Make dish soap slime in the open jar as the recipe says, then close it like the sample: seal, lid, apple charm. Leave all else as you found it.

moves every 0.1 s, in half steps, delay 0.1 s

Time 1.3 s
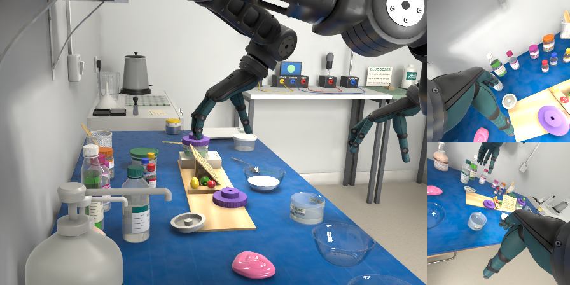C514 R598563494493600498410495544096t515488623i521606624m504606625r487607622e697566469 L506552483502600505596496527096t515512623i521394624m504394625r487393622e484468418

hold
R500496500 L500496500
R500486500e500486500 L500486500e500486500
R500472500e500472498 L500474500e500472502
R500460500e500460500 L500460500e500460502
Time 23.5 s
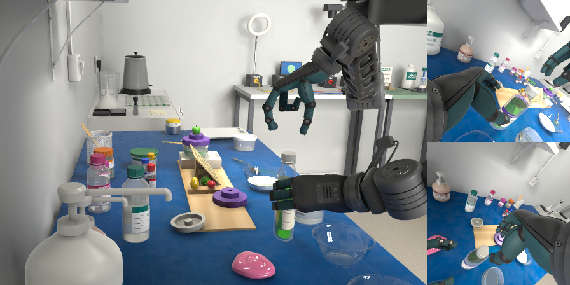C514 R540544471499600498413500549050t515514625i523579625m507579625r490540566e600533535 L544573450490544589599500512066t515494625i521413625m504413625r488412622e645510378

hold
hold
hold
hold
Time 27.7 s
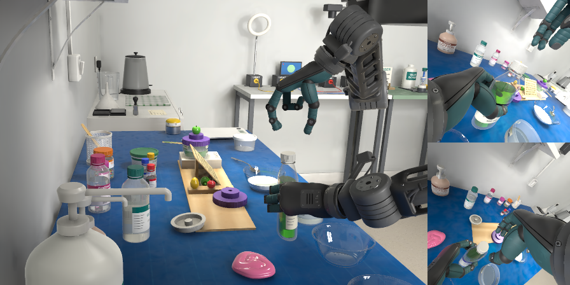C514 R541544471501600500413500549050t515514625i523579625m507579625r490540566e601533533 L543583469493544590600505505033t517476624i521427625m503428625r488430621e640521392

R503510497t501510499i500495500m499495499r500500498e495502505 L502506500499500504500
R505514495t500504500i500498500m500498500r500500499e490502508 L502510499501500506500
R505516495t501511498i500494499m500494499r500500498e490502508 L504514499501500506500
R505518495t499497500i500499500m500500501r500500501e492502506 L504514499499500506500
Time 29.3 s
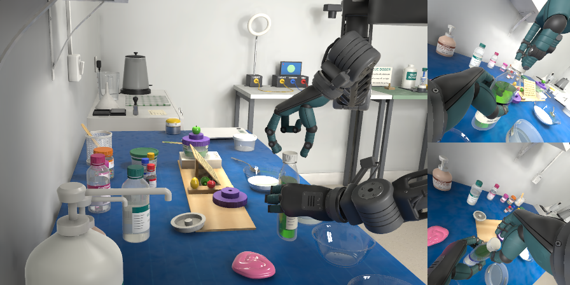C514 R541557468500600500413500548043t515518624i524576625m506576626r490540566e592534539 L543584469491543590599510505033t519476624i521428625m505429625r488432621e643523398

R500512500
hold
Lt492469488
hold
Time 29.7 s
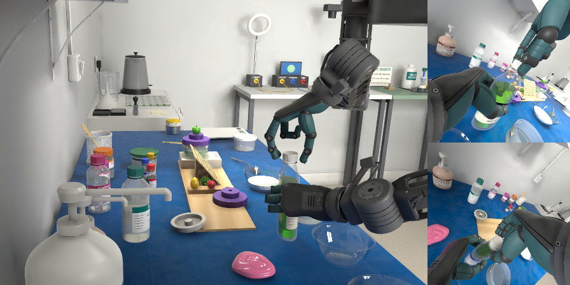C514 R541559468500600500413500548043t515518624i524576625m506576626r490540566e592534540 L543584469491543590599510505033t519476624i521428625m505429625r488431621e643523398

Rt500505500i500496500m500494500
hold
Rt500505500i500496500m500494499 Lt491469488i500516496
Rt500504500i500496500m500494499
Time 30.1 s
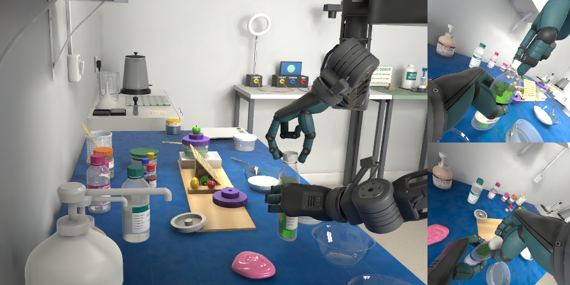C514 R541558468500600500413500548034t515522624i524572625m506570625r490540566e592534540 L543584469491543590599510505033t518476624i521428625m505429625r487431621e643523397

Rt500504500i500496500m500495500
Rt500499500i500496500m500496500
Ri500496500m500496500
Ri500496500m500495500
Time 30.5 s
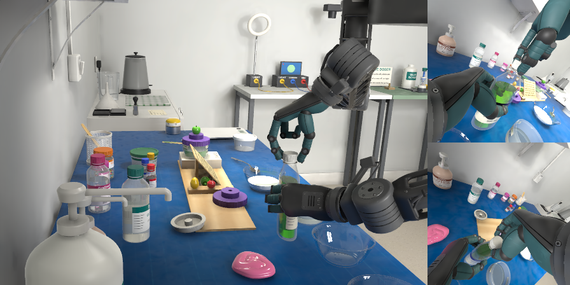C514 R541558468500600500413500548028t515523624i524567625m506565625r490540566e592534540 L543584469491543590599510505033t518476624i522428625m505429625r487431621e643523397

Ri500496500
Ri500496500m500501500
Ri500495500m500501500 Lt490468488r501505499
Ri500495500
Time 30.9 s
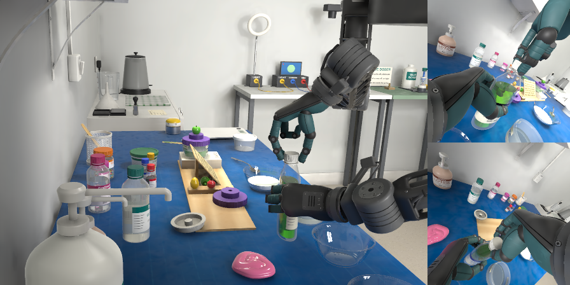C514 R541558468500600500413500548027t514521624i524563626m506563625r490540566e592534540 L543584469491543590599510505033t517477624i522428625m505429625r488431621e643523397

Rt501505499i500499499m500497499
Rt501511498i499498498m500495498r500500498
Rt501512498m500495498r500500497
Rt501509499m500497499
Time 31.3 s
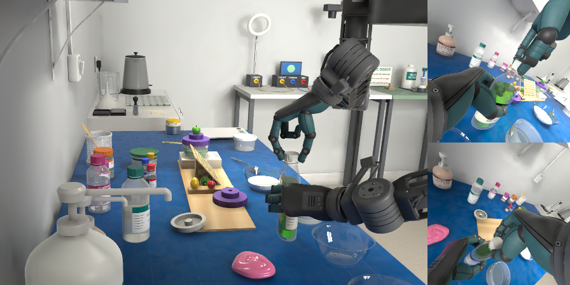C514 R541559468500600500413500548024t515523624i523562625m506562625r490540564e592534540 L543583469491543590599510505033t517477624i522428625m505429625r488431621e643523397

Rt501509499i500496500m500496499r500500497
Rr500500497
Ri499496499
Rt501512497i499495498m499494498r500500497
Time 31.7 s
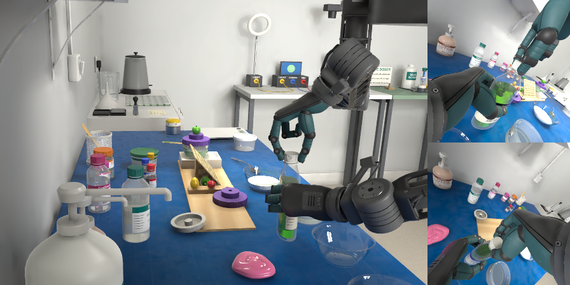C514 R541558468500600500413500548024t515523624i524562625m506562625r490540560e592534540 L543584469491543590599510505033t517477624i522428625m505429625r488431621e643523397

Rt502522494i498490497m499490496
Rt503531490i498486495m499486494r500501498
Rr500501498
Rt504532489i498485494m500485493
Rr500501498
hold
R500500500500488500500
